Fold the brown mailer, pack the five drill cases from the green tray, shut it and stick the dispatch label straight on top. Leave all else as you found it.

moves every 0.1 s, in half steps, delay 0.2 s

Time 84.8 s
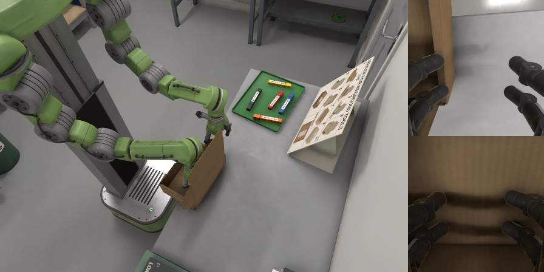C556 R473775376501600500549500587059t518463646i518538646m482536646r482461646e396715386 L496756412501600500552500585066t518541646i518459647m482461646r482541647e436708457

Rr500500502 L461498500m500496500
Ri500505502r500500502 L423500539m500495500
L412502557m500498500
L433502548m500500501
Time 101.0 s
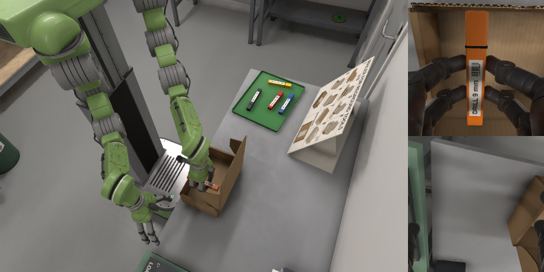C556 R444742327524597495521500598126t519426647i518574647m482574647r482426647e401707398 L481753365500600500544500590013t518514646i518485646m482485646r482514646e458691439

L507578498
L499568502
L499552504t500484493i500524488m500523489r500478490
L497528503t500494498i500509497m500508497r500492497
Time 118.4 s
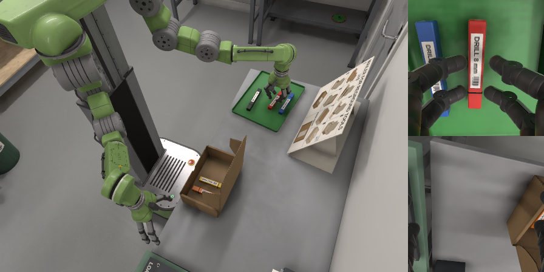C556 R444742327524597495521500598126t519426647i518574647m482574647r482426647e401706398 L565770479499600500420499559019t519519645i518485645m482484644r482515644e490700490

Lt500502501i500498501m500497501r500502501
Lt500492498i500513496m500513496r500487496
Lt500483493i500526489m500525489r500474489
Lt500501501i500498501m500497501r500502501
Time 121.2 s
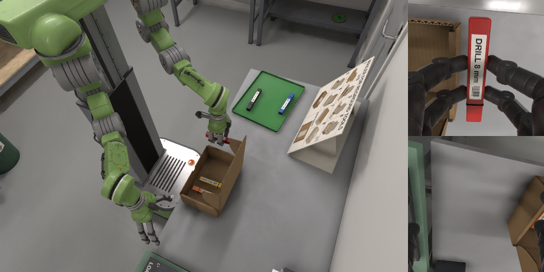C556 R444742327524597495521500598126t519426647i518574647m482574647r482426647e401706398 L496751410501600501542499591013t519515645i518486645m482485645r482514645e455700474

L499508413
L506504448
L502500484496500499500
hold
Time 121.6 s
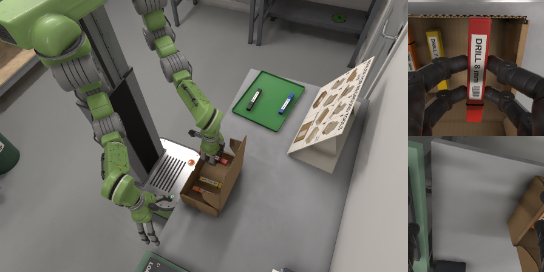C556 R444742327524597495521500598126t519426647i518574647m482574647r482426647e401707398 L491752389500600502545499589013t519515645i518486645m482485645r482514645e459696458

hold
hold
hold
L502500501
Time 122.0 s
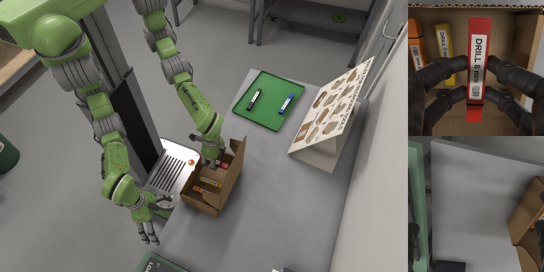C556 R444742327524597495521500598126t519426647i518574647m482574647r482426647e401706398 L492752386500600500546500589013t519515645i518486645m482485645r482514645e459695456

hold
L501500502
hold
hold
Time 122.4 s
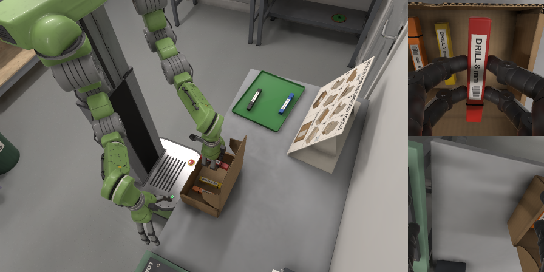C556 R444742327524597495521500598126t519426647i518574647m482574647r482426647e401706398 L492753386500600500545500589013t519515645i518486645m482485645r482514645e459695456

L499498504
L504514501
L514542494500498500500
L517568492
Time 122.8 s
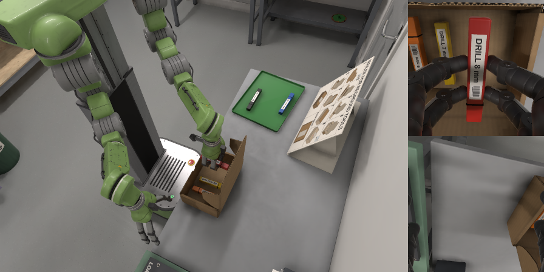C556 R444742327524597495521500598126t519426647i518574647m482574647r482426647e401706398 L492753386500600500545500589013t519515645i518486645m482485645r482514645e459695456

L511578497
L503574503
L501562504
L499542502t500490496i500515494m500515494r500485494
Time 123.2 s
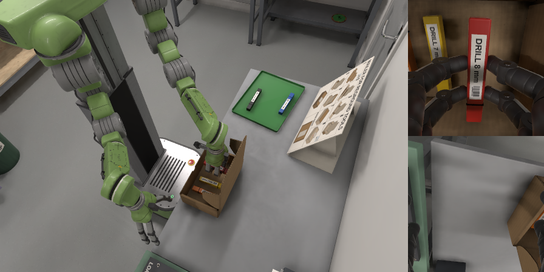C556 R444742327524597495521500598126t519426647i518574647m482574647r482426647e401706398 L495765385500600501545499589013t519515645i518486645m482485645r482514645e461699454

L499520502t500499500i500501500m500501500r500499500
Lt500501500i500499500m500499500r500501500
Lt500501500i500499500m500499500r500501500
Lt500502500i500499500m500499500r500501500
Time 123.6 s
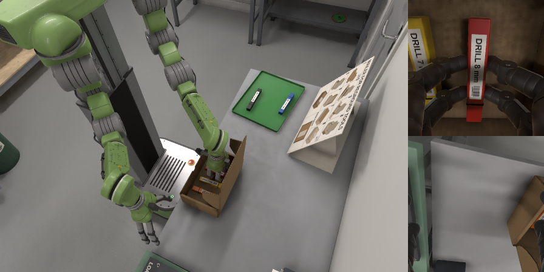C556 R444742327524597495521500598126t519426647i518574647m482574647r482426647e401706398 L495775385500600501545499589014t519516646i518486645m482485645r482515645e461701454

Lm500499500
Lt500501499i500499499
Lr500501499
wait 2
L498488501t500500501i500498501m500499500r500502501
L498466501t500501501i500497501m500498500r500502501
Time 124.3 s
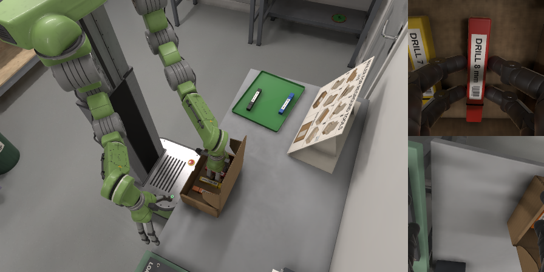C556 R444742327524597495521500598126t519426647i518574647m482574647r482426647e401706398 L495775385500600500545500589019t519519645i518483645m482482645r482517645e461702454

L496438505t500502501m500497500r500503501
L491414510i500498501m500498501r500502501
L484410527i500498501
L479424554m500499501
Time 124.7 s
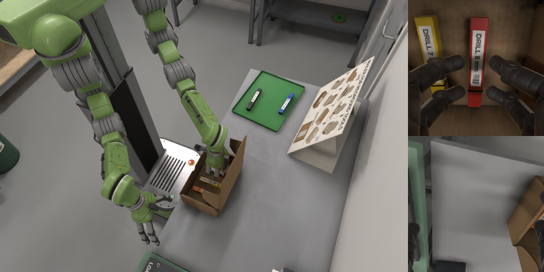C556 R444742327524597495521500598126t519426647i518574647m482574647r482426647e401706398 L494766385500600500545500589023t519520646i518481646m482480646r482520646e461700455

L486450581
L506476599
L527492605
L542500603
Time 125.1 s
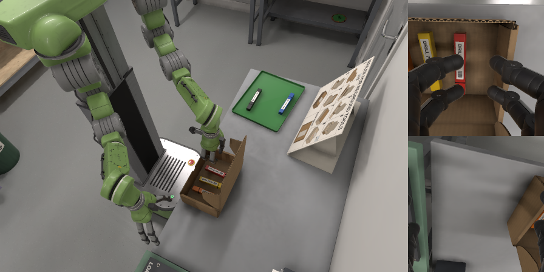C556 R444742327524597495521500598126t519426647i518574647m482574647r482426647e401706398 L492752397501600499545501589025t519521646i518479646m482479647r482521646e456698464

L553500595502496501500
L561502589502488501500
L566502584502476501500t500506500i500494500m500494500r500506500
L573502580502460501500t500507500i500493500m500493500r500507500
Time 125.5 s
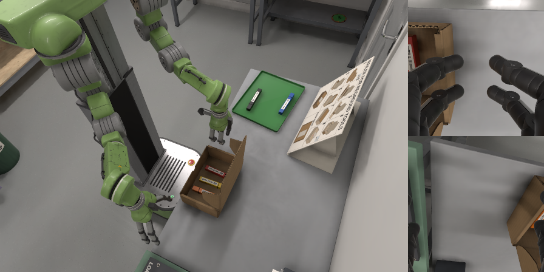C556 R444742327524597495521500598126t519426647i518574647m482574647r482426647e402706398 L501752418500600499543501590025t519521646i518479646m482479647r482521646e454700478

L579502575502450499500
L582502572502446499500
L583502566501446498500
L586502563501446498500
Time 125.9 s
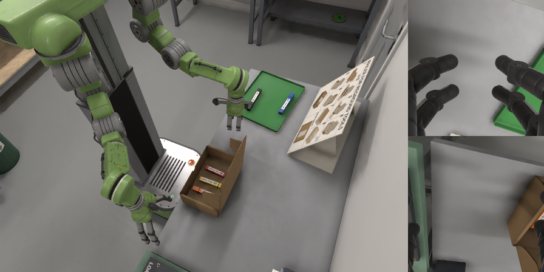C556 R444742327524597495521500598126t519426647i518574647m482574647r482426647e401706398 L517753434500600500515500599038t519527646i518473646m482473647r482527647e457700483

L589502560501446498500
L592500556501446498500
L593502554501446498500
L596502551501446498500
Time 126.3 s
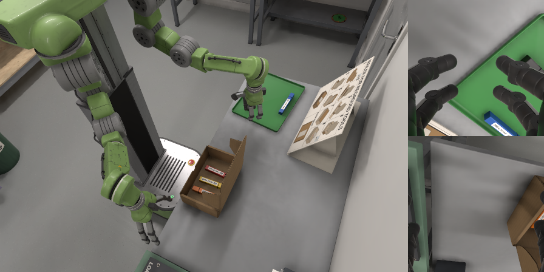C556 R444742327524597495521500598126t519426647i518574647m482574647r482426647e401706398 L535753447500600500476500597039t519527646i518472646m482472647r482528647e466698483

L596502549501446498500
L597502547501446498500
L594502542501446498500
L589500539501446496500
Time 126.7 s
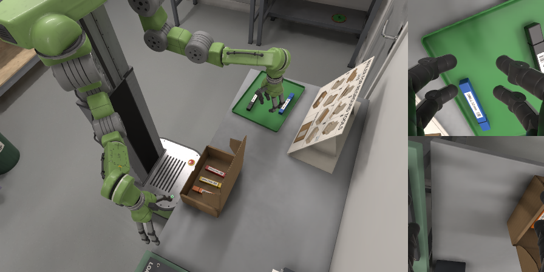C556 R444742327524597495521500598126t519426647i518574647m482574647r482426647e401706398 L556754457499600500440499580039t519527646i518472646m482472647r482528647e481693483

L565498528501458496500
L530498512499478496500
L505498504
hold
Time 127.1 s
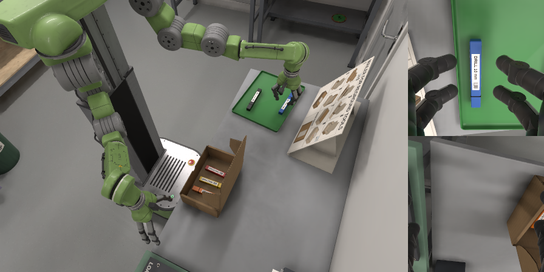C556 R445742327524597495521500598126t519426647i518574647m482574647r482426647e401706398 L572755464499600500417499556039t519527646i518472646m482472647r482528647e497686483

hold
hold
hold
L499498498
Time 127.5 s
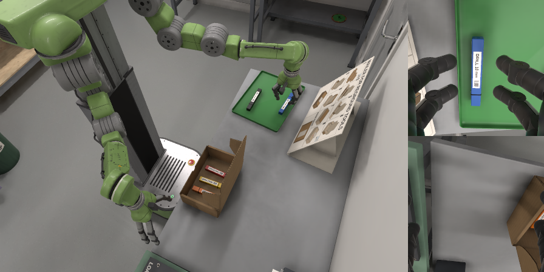C556 R444742327524597495521500598126t519426647i518574647m482574647r482426647e401706398 L572755464500600500417501555039t519527646i518472646m482472647r482528647e497687484

L499498498
hold
hold
hold
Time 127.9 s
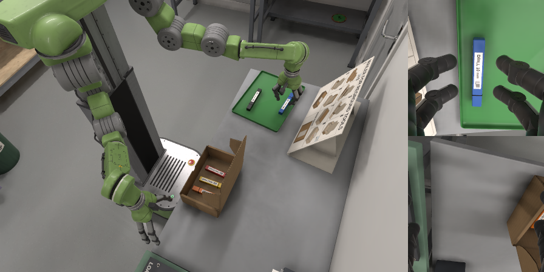C556 R444742327524597495521500598126t519426647i518574647m482574647r482426647e401706398 L572755464501600500417501555039t519527646i518472646m482472647r482528647e497687483

L510522524t500496500i500505500m500505500r500495500
L521546543
L522562548m500505500
L519568538i500503499m500504499r500497499
L510566525t500491498i500513496m500513496r500487496
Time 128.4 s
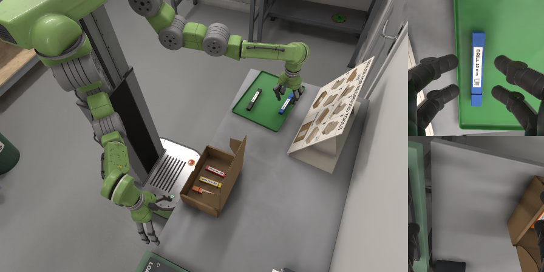C556 R444742327524597495521500598126t519426647i518574647m482574647r482426647e401706398 L574759468500600500417500555033t519525646i518475646m482475647r482525647e499687485

L503554513t500496500i500504500m500504500r500496500
L501532504t500497501i500502501m500503501r500498501
L498514501t500498501i500495502m500496502r500504502
Lt500497501i500497501
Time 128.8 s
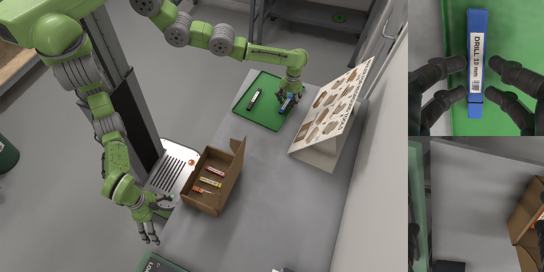C556 R444742327524597495521500598126t519426647i518574647m482574647r482426647e401706398 L577771473500600500417500555021t519520645i518483645m482483645r482517645e503690487

Lt500495500
Lt500495500
Lt500495500
Lt500495500
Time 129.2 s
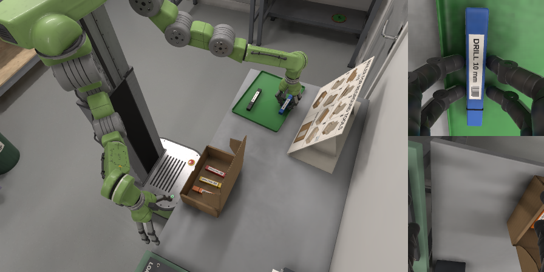C556 R444742327524597495521500598126t519426647i518574647m482574647r482426647e401706398 L577775473500600500417501555020t519516647i518480646m482481647r482520646e504690487

Lt500495498i500508498m500509498r500492498
Lt500487493i500521492m500521492r500480492
L498498501t500480489i500532485m500531485r500470486
Lt499479488i500532484r500473486
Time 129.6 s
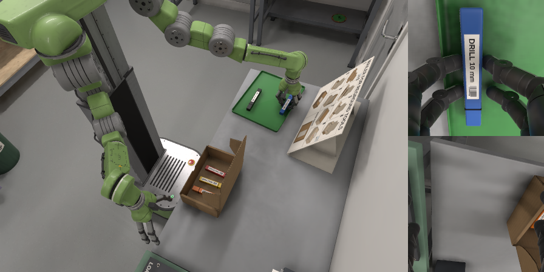C556 R444742327524597495521500598126t519426647i518574647m482574647r482426647e401706398 L577775474501600500417501555016t519512647i518480646m482480647r482520646e504691487

Li500531484r500475487
hold
Lt500480489
L498492501
L498480501
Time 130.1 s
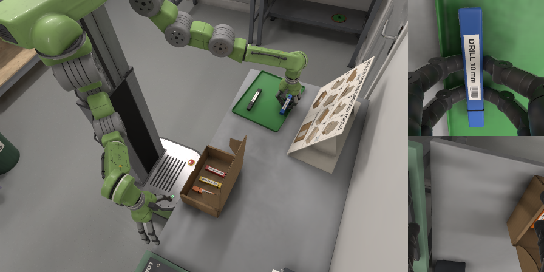C556 R444742327524597495521500598126t519426647i518574647m482574647r482426647e401706398 L577775474501600500417501555013t518511646i518482646m482485645r482514644e503691487

L487458494
L469432485
L446424471
L424434459499498502500
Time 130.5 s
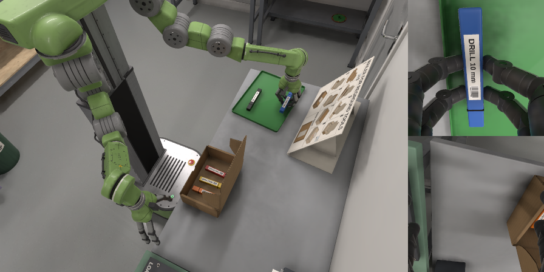C556 R444742327523597495521500598126t519426647i518574647m482574647r482426647e401706398 L576771473501600500417501555013t519511646i518482646m482485645r482514644e501690487

L410452449
L408466444501496502500
L406474441501496502500
L406480441499496504500e434508492
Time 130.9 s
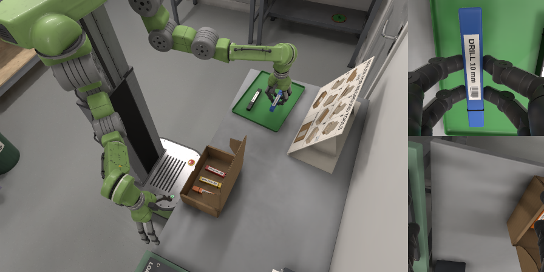C556 R444742327524597495521500598126t519426647i518574647m482574647r482426647e401706398 L563757465502600500416502555013t519511646i518483646m482485645r482514644e487692485

L404484441499496504500
L404486441499496502500
L405488437499496502500
L406492435499496504500e454506496
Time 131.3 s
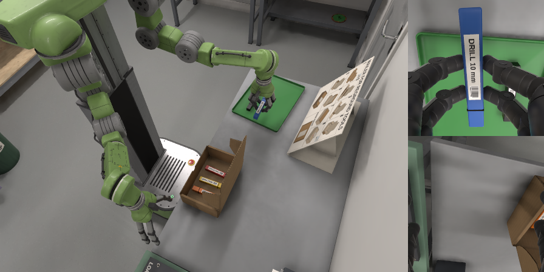C556 R444742327523597495521500598126t519426647i518574647m482574647r482426647e401706398 L541752451501600500414501552013t519511646i518483646m482485645r482514644e472693484

Re501502498 L408494435501496504500e458514495
L410496434499496502500
L411496430499496502500
L411498430499496502500
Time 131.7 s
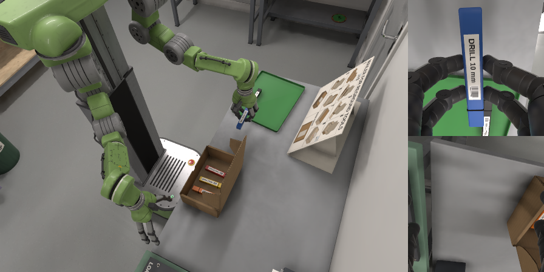C556 R444742327524597495521500598126t519426647i518574647m482574647r482426647e401707398 L524751440501600500413501550013t519511646i518483646m482485645r482514644e460695484

L412500426499496502500
L415502425499496502500
L423500419499496502500
L428500414498496501500
